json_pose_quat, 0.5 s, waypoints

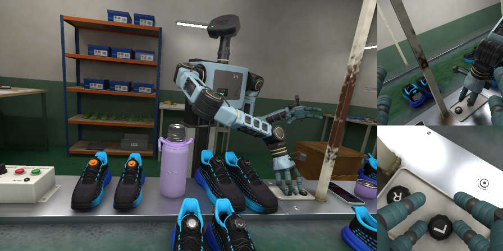R 538 8 29, 50 9 -86, 17 -99 0, 29, tips 19 -23 131, 19 22 131, -19 23 131, -19 -23 131. L 405 231 285, 62 -78 -6, -75 -58 -33, 112, tips 19 66 131, 19 -66 131, -19 -66 131, -19 66 131. Base. Camera 902 -726 399, -82 53 -21, 52 85 9
{"right": {"position": [0.538, 0.008, 0.029], "rotation": [0.023, -0.961, -0.082, -0.264], "gripper": 0.029, "thumb": [0.019, -0.023, 0.131], "index": [0.019, 0.022, 0.131], "middle": [-0.019, 0.023, 0.131], "ring": [-0.019, -0.023, 0.131]}, "left": {"position": [0.405, 0.231, 0.285], "rotation": [0.191, 0.595, -0.419, 0.659], "gripper": 0.112, "thumb": [0.019, 0.066, 0.131], "index": [0.019, -0.066, 0.131], "middle": [-0.019, -0.066, 0.131], "ring": [-0.019, 0.066, 0.131]}, "base": [0.000, 0.000, 0.000]}

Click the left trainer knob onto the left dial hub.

{"right": {"position": [0.538, 0.008, 0.028], "gripper": 0.013, "thumb": [0.019, -0.015, 0.131], "index": [0.019, 0.013, 0.131], "middle": [-0.019, 0.021, 0.131], "ring": [-0.019, -0.021, 0.131]}, "left": {"position": [0.405, 0.230, 0.285]}}
